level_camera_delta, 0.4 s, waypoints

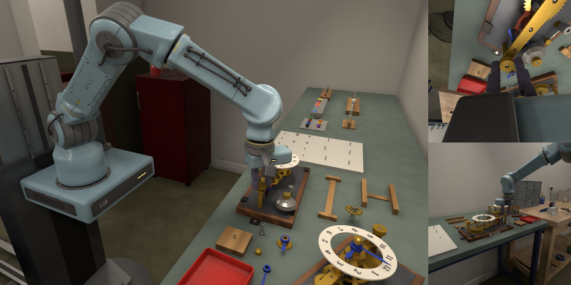R 104 366 573, 1 100 -1, 96 -1 29, 23. Base. Camera 461, 0 41 91, 100 0 0

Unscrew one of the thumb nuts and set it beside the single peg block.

R495502506500556500512
